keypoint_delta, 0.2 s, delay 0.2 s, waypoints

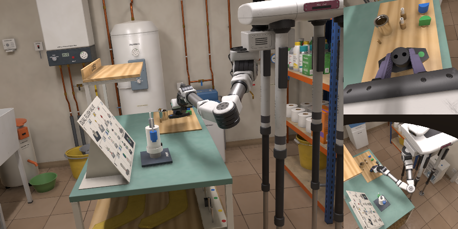R -8 479 1726, -21 61 76, 97 1 26, 38. Base. Camera 572, -3 28 96, 100 10 0

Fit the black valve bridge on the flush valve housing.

R481445434480498483454499494 B500500500
